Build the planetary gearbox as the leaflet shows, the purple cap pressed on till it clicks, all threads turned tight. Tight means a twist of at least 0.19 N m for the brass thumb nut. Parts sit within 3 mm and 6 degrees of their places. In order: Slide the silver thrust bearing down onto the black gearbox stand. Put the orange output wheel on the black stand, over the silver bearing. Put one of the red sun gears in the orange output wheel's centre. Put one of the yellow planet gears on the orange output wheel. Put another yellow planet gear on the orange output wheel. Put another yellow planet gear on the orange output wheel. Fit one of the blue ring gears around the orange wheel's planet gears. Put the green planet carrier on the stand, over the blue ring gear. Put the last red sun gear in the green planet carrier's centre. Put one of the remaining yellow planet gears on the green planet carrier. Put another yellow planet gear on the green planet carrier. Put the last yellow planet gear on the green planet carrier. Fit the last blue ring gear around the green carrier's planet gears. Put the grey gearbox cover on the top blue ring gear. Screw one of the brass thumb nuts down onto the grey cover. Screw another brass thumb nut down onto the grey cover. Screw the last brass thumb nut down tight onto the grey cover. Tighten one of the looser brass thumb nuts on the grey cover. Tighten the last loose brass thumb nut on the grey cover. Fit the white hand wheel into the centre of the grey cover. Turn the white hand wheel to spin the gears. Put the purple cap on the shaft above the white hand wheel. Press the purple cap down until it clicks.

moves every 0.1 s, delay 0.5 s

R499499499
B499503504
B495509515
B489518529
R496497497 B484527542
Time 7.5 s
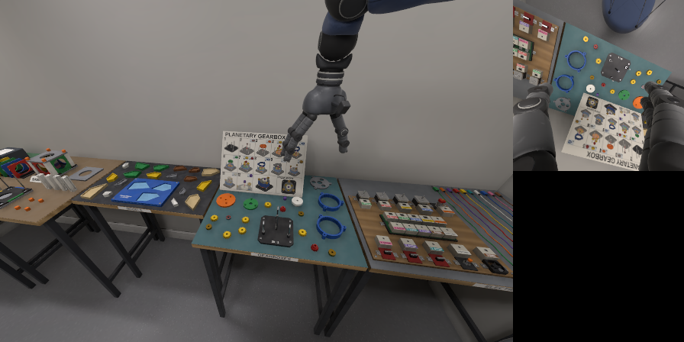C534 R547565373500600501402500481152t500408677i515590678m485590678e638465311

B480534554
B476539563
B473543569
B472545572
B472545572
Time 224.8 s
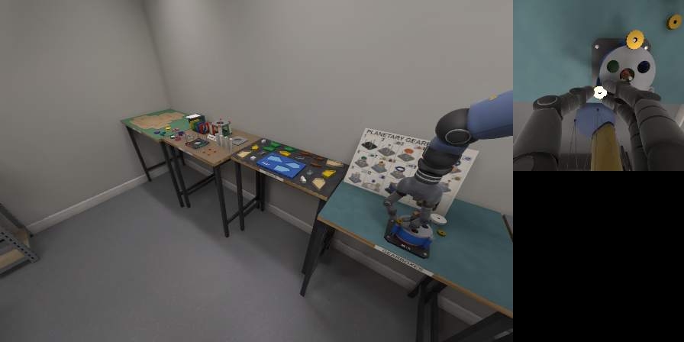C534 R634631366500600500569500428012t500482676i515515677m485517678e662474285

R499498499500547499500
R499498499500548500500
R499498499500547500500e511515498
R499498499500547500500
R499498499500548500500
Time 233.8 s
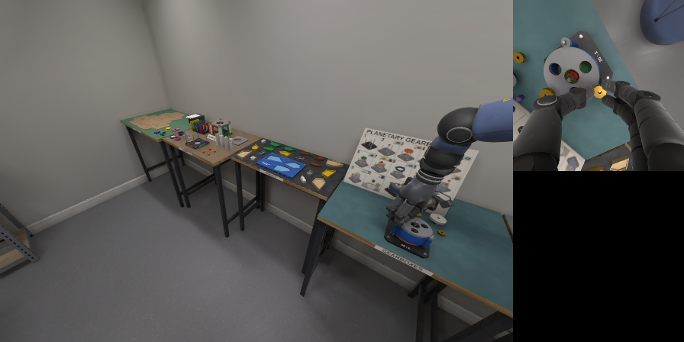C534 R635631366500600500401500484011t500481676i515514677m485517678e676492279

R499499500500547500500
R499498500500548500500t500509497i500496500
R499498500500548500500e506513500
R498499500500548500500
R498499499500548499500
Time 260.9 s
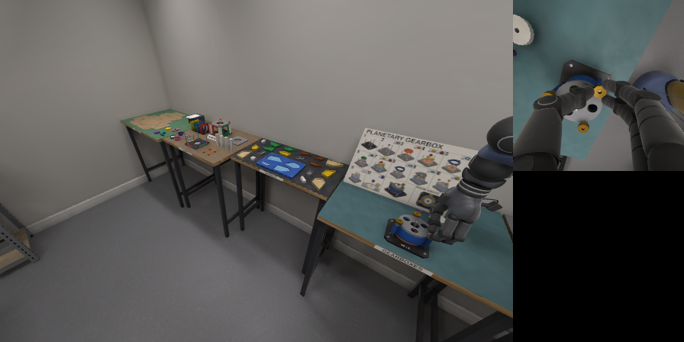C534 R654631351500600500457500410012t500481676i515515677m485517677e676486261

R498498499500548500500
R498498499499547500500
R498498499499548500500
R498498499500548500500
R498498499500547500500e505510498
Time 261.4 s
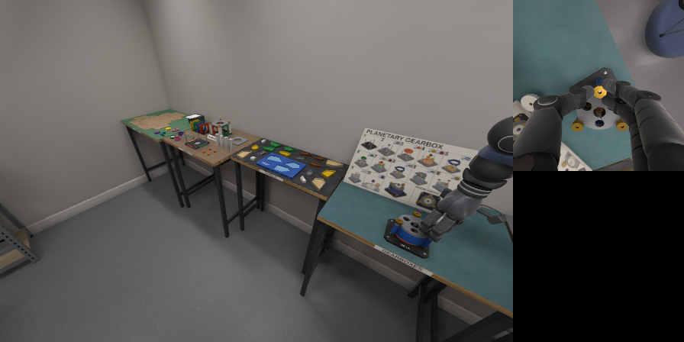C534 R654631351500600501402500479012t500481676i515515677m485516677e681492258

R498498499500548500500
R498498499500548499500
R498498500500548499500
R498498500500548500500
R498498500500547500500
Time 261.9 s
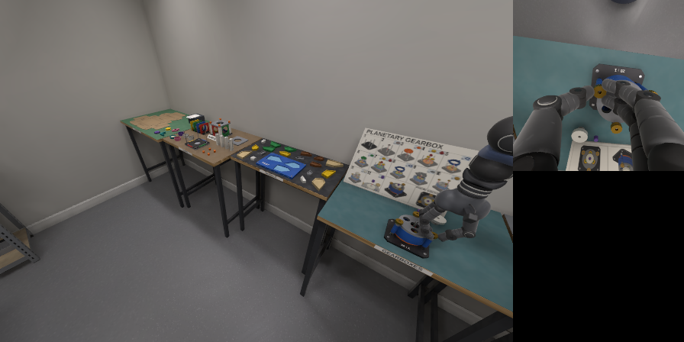C534 R654631350500600500423500564012t500481676i515515677m485516677e684499256

R498498500500547500500
R498498500500547500500
R499498500500531500500
R499498499500513500500
Rm500495498
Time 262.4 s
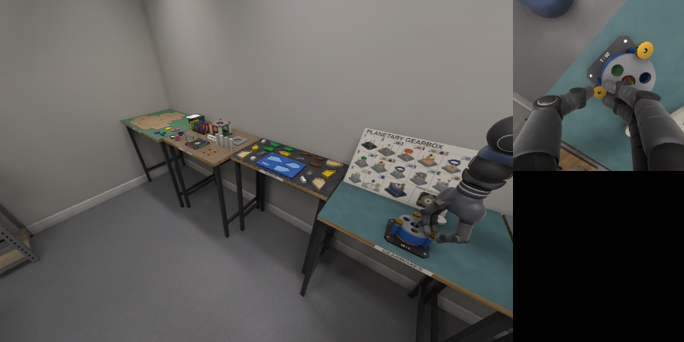C534 R653631350500600500504500600012t500481676i515515677m485516677e687504255

Rt500507498i500497499m500497499
Rt500506498
R499498500500497500500t500502500i500499500m500499500
R499498500500493500500t500499500i500500499m500500499
R500498499500480500500t500498500i500501500m500502500
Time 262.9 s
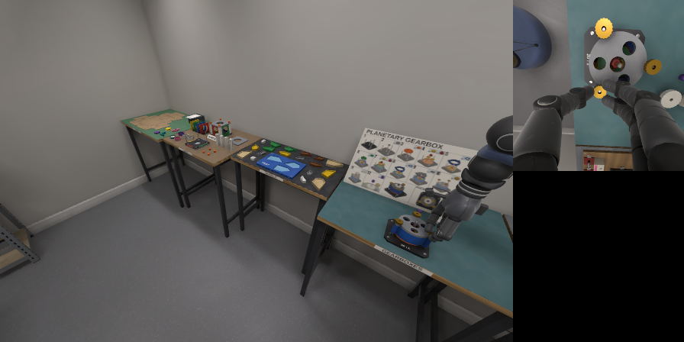C534 R653631350500600500563500577012t500481676i515515677m485517677e689508254

R500498499501464500500t500497499i500503500m500503500e496491501
R500498499501456500500m500503500
R500499498500454500500
R500499498500454500500i500503500m500501500
R500498499501453500500i500503500m500501500
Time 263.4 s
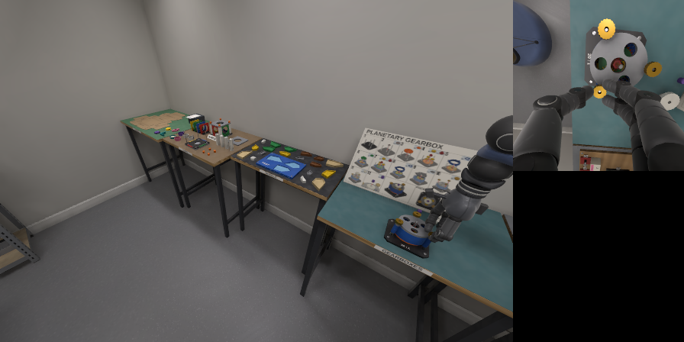C534 R653631350500600500556500583014t500480677i515516678m485518677e689508255

R500498500501452500500
R500498499500452500500t500499501m500501501e495490504
R500498500500452500500m500501501
R500498500500452500500i500501500
R499498500501452500500
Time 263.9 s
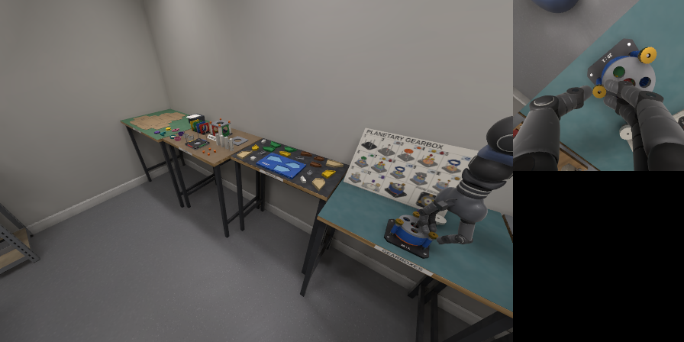C534 R653631350500600500476500597020t500477676i515520678m485520677e686503255

R499499500501451500500
R499499499500452500500e494490505
R499498500500452500500
R499498500500452500500
R499498500501452501500
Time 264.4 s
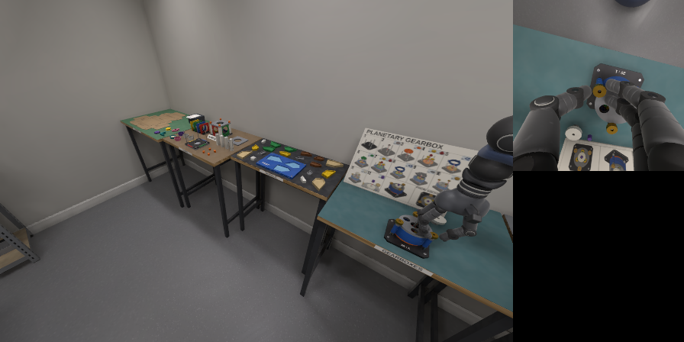C534 R654631351500600500408500540023t500476677i515522678m485522678e684497257

R499498499501452501500e493489505
R499498499501452500500
R498498499500451500500
R498498499500452500500
R499498500501452500500
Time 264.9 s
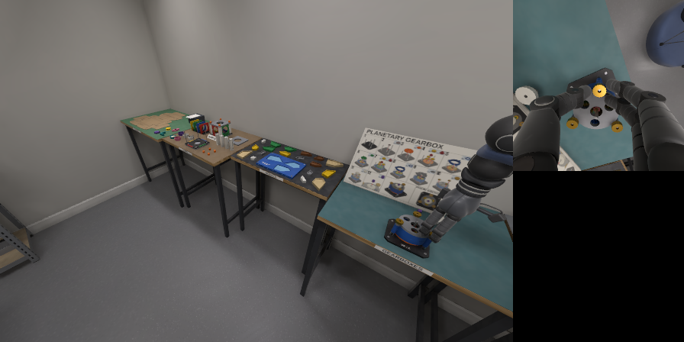C534 R654631351500600500413500450023t500476677i515522678m485522678e680491259

R499499499501452500500
R499498498501452500500
R498498498500453500500e491489507
R498499499500452500500
R498498499500452501500
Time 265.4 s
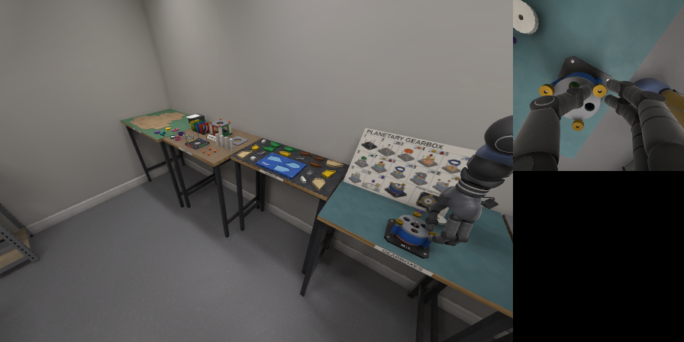C534 R653631351500600500487500401023t500476677i515522678m485522678e675484262

R498498498501452501500
R499498498501452500500e490489507
R499498497501452500500
R499499498500452500500
R500498498500452500500
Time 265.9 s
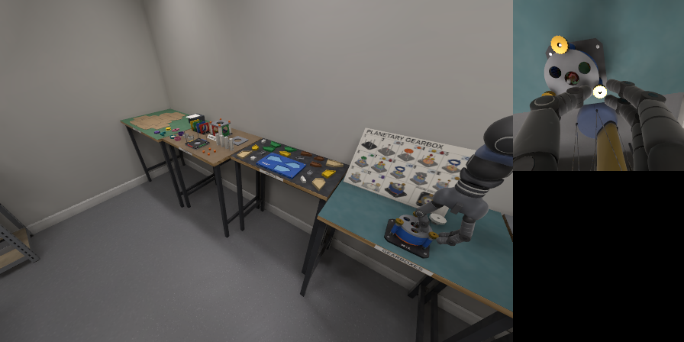C534 R653631351500600500571500429023t500476677i515522678m485522678e670477265

R500499498500461500500
R499498499501480501500
hold
R500498499500500500500
hold
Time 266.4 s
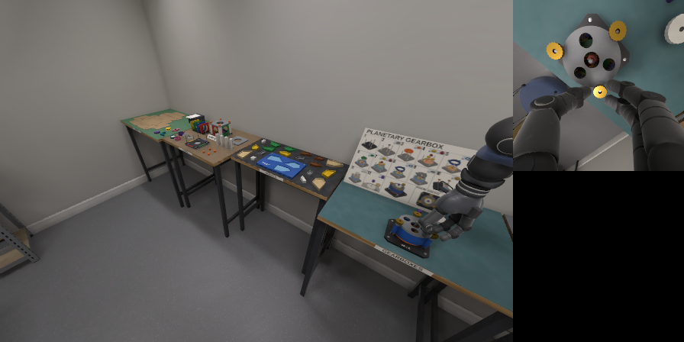C534 R653631351500600500599500513023t500476677i515522678m485522678e664470269

hold
R498499499500503500500t500506500i500495500m500495500
R499499499500506500500
R500498499500507500500t500506500m500494500
R499498499500510500500t500501500i500495500m500494500e502503502
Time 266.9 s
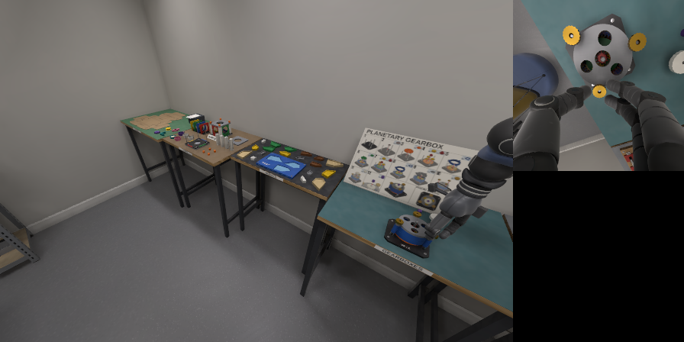C534 R653631351500600500592500539023t500476677i515522678m485522678e662468270

R499498499500524500500i500495500m500499499
R499498500500540499500t500504499i500499500m500497499
R499499500500546499500t500508497i500498499m500495498
R499499500500547500500t500512495i500496497m500491497
R500499500500548500500t500512495i500494497
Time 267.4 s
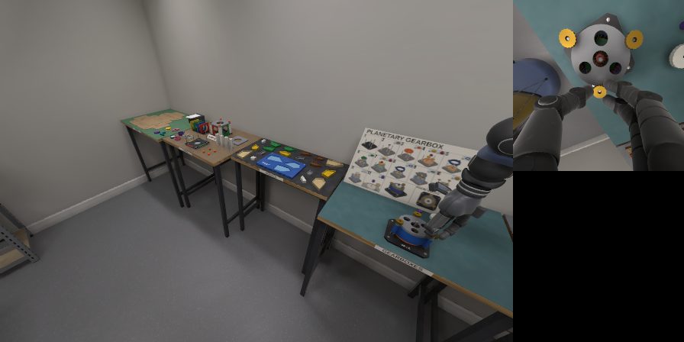C534 R653631351500600500595500531015t500480678i515518678m485518679e663469269

R500499499500548500500t500511496m500490496
R500498499500548499500m500491497e510513497
R500498499499548499500
R500499499499547500500
R500499499500547500500
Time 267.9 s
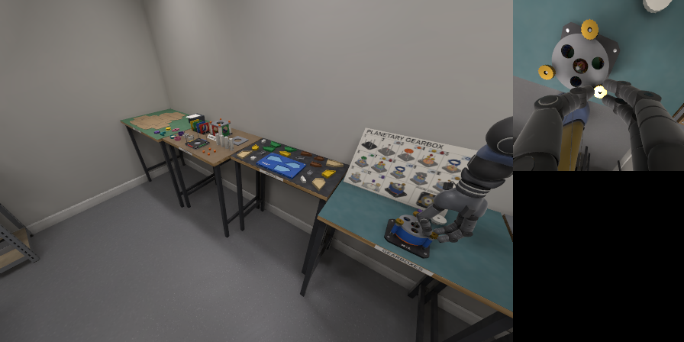C534 R653631351500600500590501456012t500482677i515516678m485517678e667473266

R500498499500548500500
R500498499500548500500e509513498
R500499499499548499500
R499499499499548499500
R499499499500547500500
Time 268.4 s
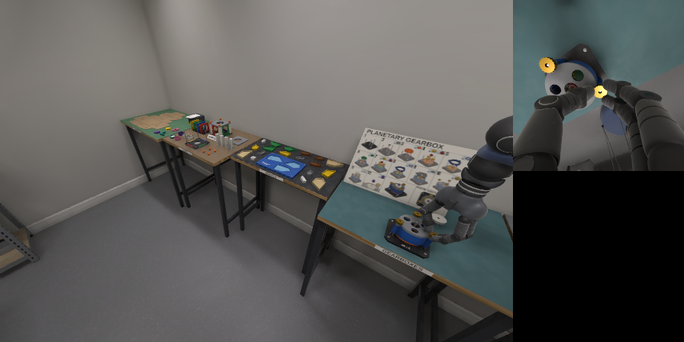C534 R653631351500600500520500402012t500482677i515516677m485516678e673480263

R499498498500547500500
R499498498500548500500
R498499499500548500500
R498498499499547500500e506512499
R498499499499547500500
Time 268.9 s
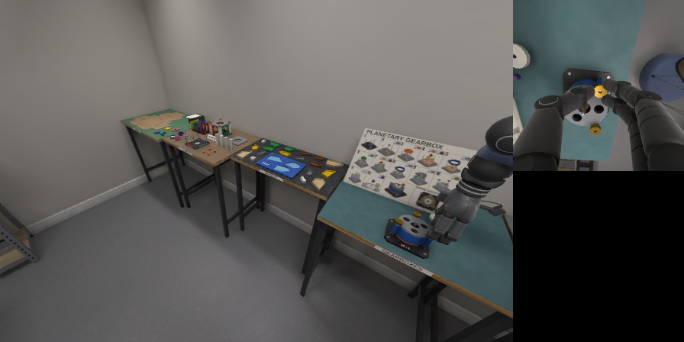C534 R654631351500600500434500425011t500482677i515516678m485516678e678487260

R498499499500548500500
R498498499500548500500
R498499499500547500500
R498499500500547500500
R498498500500548500500e505510500
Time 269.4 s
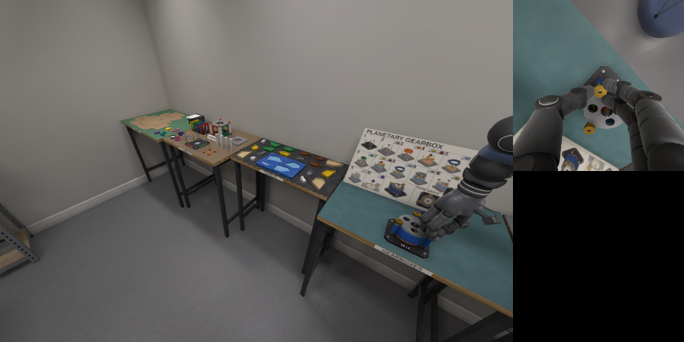C534 R654631351500600500400500506011t500482677i515516677m485516678e681493258

R498499500500548500500
R498499500500548500500
R498499500500547500500
R498499500500547500500
R498499501500548500500
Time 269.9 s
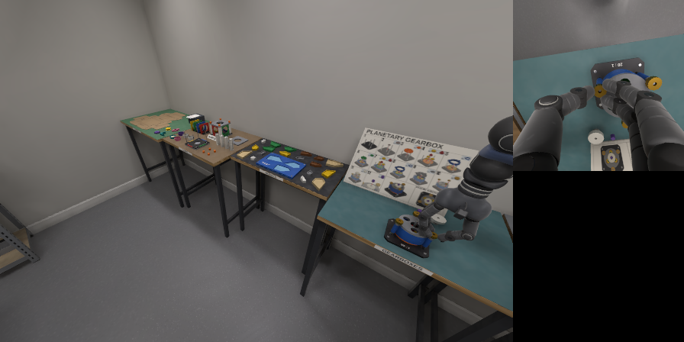C534 R654631350500600500443500582011t500482677i515516677m485515678e685500256

R498499501500547499500
R498499501500532499500
R499499500500512500500
hold
hold
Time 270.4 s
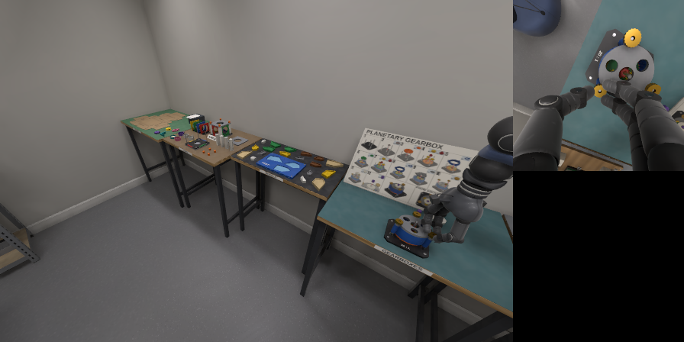C534 R653631350500600500531500595011t500482677i515516677m485515678e688505255

R499499500501496500500t500506498i500496499m500496499
R499499500501491500500t500501500i500499500m500499500
R500498500500476500500t500499500i500501500m500501500
R500499500500461500500t500498500i500503500m500503500e496491503
R500499500501454500500t500497500i500504500m500504500
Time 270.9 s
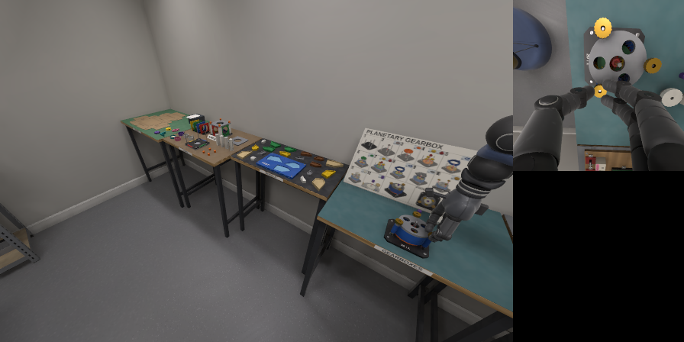C534 R653631350500600500564500577011t500482677i515516677m485515678e689508255

R499499499501453500500t500497499i500505500m500505500
R500498499500453500500i500502500
R501498499500454500500t500498499
R500498499501454500500t500499500m500502500
R499498499501454500500i500501500
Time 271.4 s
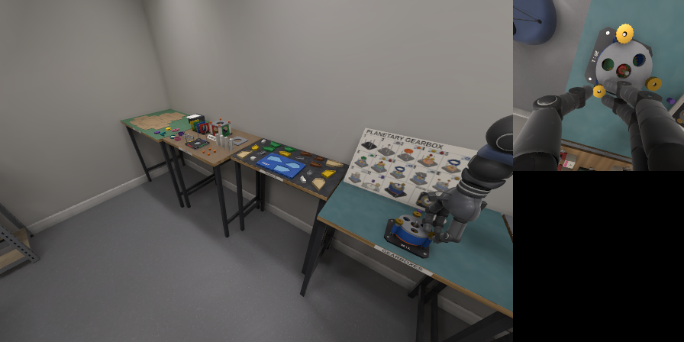C534 R653631350500600500526500597016t500479677i515518677m485517678e688506255

R500498499500453500500t500501500
R500498500500452500500e494489505
R500498500500451500500
R499498500500452500500
R499499500501453501500
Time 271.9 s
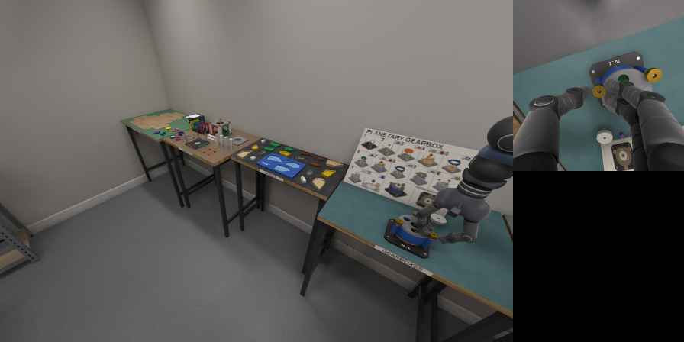C534 R654631350500600501441500581023t500476677i515521677m485521678e685501255

R499499500501452501500i500501501
R499498499500452500500
R499498500500451500500e493488507
R499498500501452500500
R499498499501452500500
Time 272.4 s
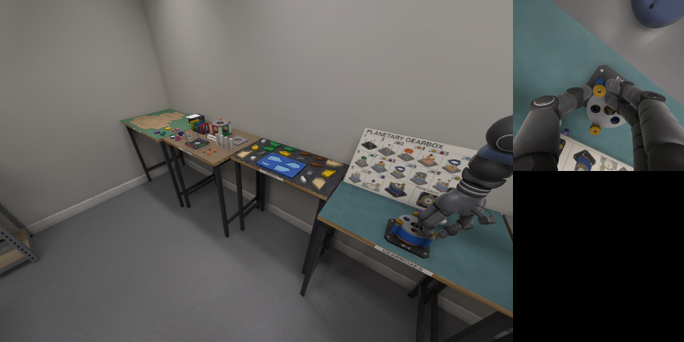C534 R654631351500600500400500502023t500477677i515521678m485522678e682494258

R498499498501452500500
R498499499501452500500
R499498500500452500500e492489508
R499498500500452500500
R498498499501451500500
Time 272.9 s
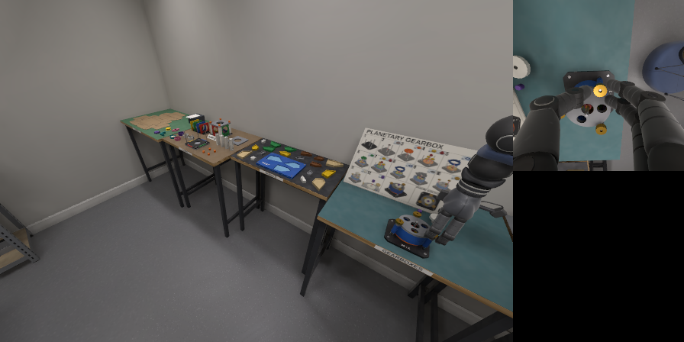C534 R654631351500600500437500422023t500477677i515523678m485522678e678488260

R498498498501452501500
R499498498500452500500e491489507
R499498498500452500500
R498499498500452500500
R499498498501452501500
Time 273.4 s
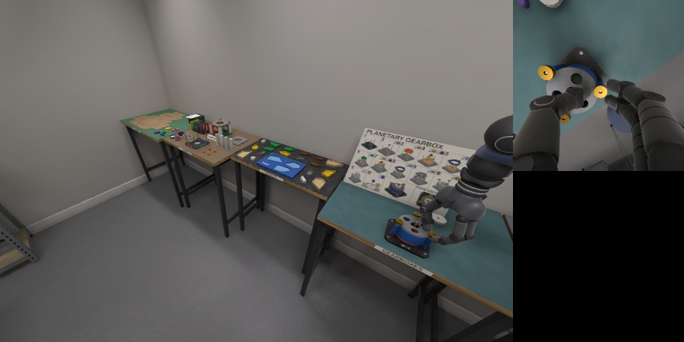C534 R653631351500600500524500403023t500477677i515523678m485522678e674481263

R499498498501452501500e491490508
R499498498501452500500
R499498498500453500500
R499499498500464500500
R500498499501482500500
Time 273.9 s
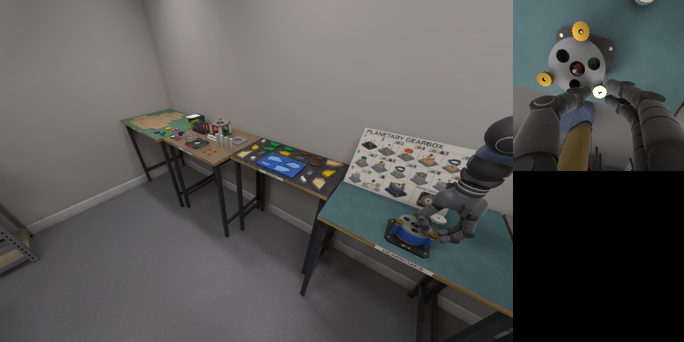C534 R653631351500600500592500461023t500477677i515523678m485522678e668474266

hold
hold
hold
R498499499500503500500t500505500i500494500m500495500
R498499499500506500500
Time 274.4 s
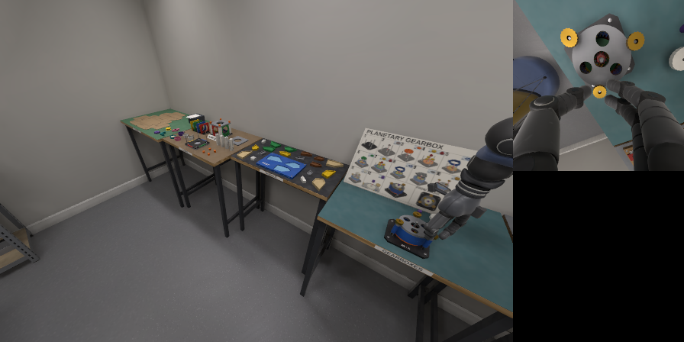C534 R653631351500600500593500538023t500477677i515523678m485522678e662468270

R499498499500507500500t500505500i500494500m500495500
R500498499500510500500t500505500i500494500m500495500
R499498500500524500500t500500499i500497500m500500499
R499498500500540500500t500504498i500497498m500497498
R499499500500547500500t500508497i500495497m500494497
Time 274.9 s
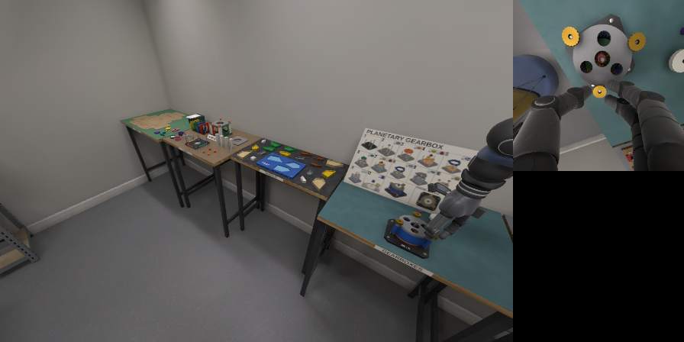C534 R653631350500600500593500536019t500479677i515520679m485520678e662468270

R500499499499548500500t500510496i500493497m500491497e511514498
R500499499499547499500
R499499499499548499500
R499499499500548500500t500504499i500498499m500497500
R500499499500548500500t500503499m500498500
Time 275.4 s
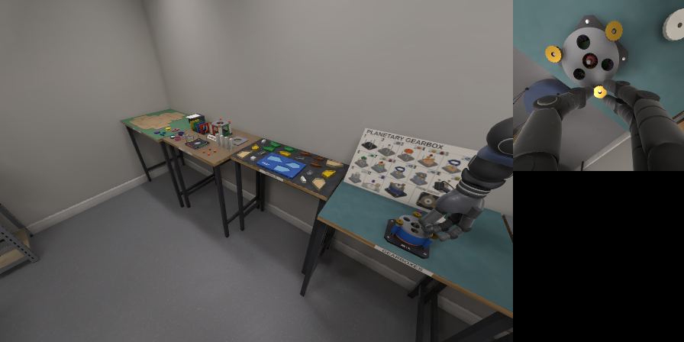C534 R653631351500600501599501490013t500481676i515515678m485518678e665471267

R500500499500548500500
R499500499499548499500e510513498
R499500499499547499500
R499500499500547500500
R500499499500548500500
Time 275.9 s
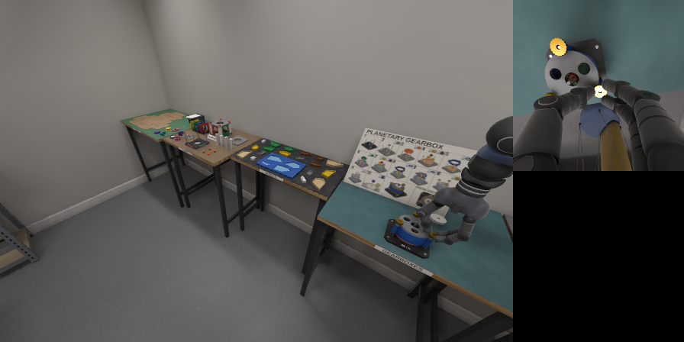C534 R653631351500600500553501415010t500482676i515515678m485516678e671478264

R499499498500548500500
R499500499500548500500
R499500499499548500500e508513499
R499499499499548500500
R499499499500548500500
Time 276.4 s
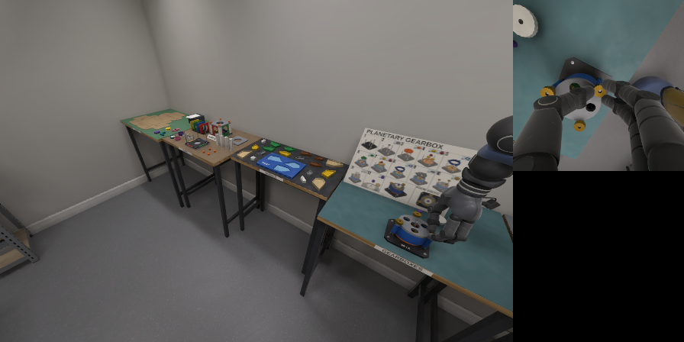C534 R654631351500600501466500406011t500482676i515515677m485516678e676485261

R499500498500548500500
R498500499500548500500
R498499499499547500500
R498499499499547500500e506512500
R498500499500548499500i500499500
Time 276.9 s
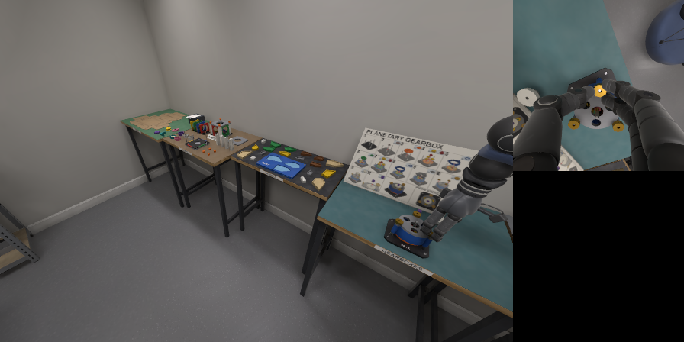C534 R654631351500600500405500470011t500482676i515515677m485516678e680491259

R498499499500548499500
R498499499500548500500
R498500500500548500500
R498499500500548500500
R498499500500548500500e504509499
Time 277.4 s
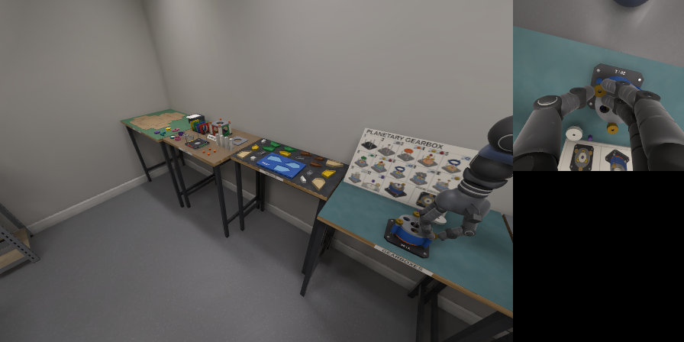C534 R654631350500600500418500557011t500482676i515514677m485516678e684497256

R498500499500548500500t500505498
R498499500500547500500i500501500
R499499500500546500500t500504499m500497499
R499500500500532500500
R499500500500513500500
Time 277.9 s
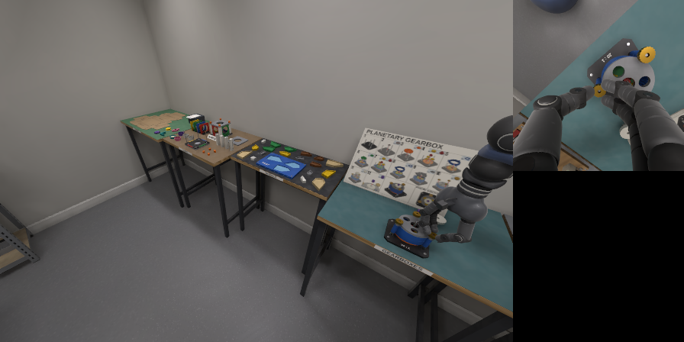C534 R653631350500600500495500600010t500482676i515514677m485516678e687503255

Ri500499500
hold
R499500499m500498499
Rt500501500i500500501m500499500
R499498500t500499500i500501500m500501500
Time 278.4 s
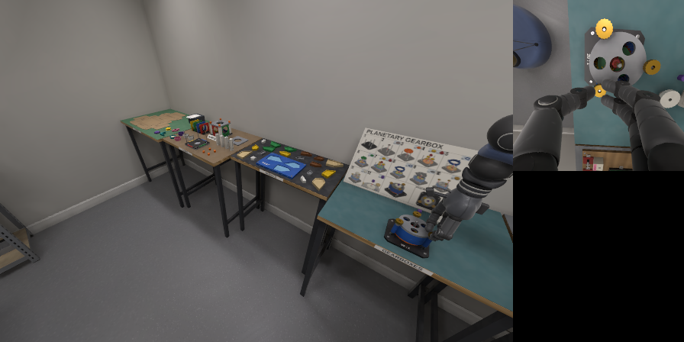C534 R653630350500600500563500577009t500483676i515514677m485515678e689508254

R499494500t500498500i500502500m500502500
R499490499t500497500i500504500m500503500
R499486499t500496500i500505500m500505500
R499484499i500505500
R499489499t500497500i500504500m500503500
Rt500498501
hold
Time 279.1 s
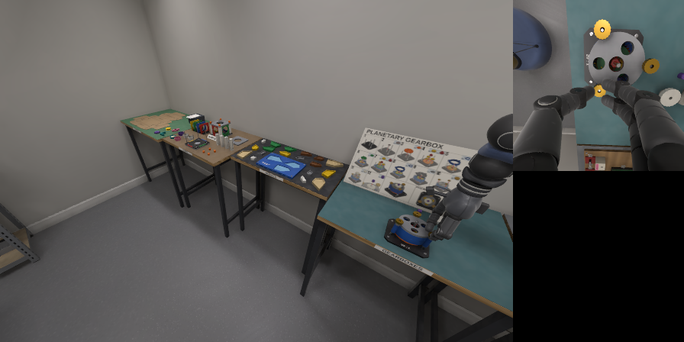C534 R653630350500600500564500577011t500482676i515515677m485516678e688507254

Rm500501500
Ri500501500
Rt500493503i500508503m500507503
Rt500473506i500527506m500527506
R499498499t500453505i500551504m500550504
